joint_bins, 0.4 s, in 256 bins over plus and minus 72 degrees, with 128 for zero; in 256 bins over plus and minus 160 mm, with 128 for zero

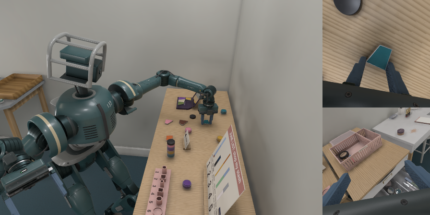R joints 3 63 48 141 -113 94 31, 376 -398 273, 88 -7 -46, -8 -100 0, 110. L joints 76 93 -82 85 -88 85 127, 348 600 19, 0 -1 -100, 71 71 -1, 41. Torso joints 258. Base. Camera 908 -534 831, -55 67 -50, 78 63 -1

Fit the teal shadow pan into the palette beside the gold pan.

128 128 128 128 128 128 128 255 130 128 132 128 127 135 128 87 128 128 128 128
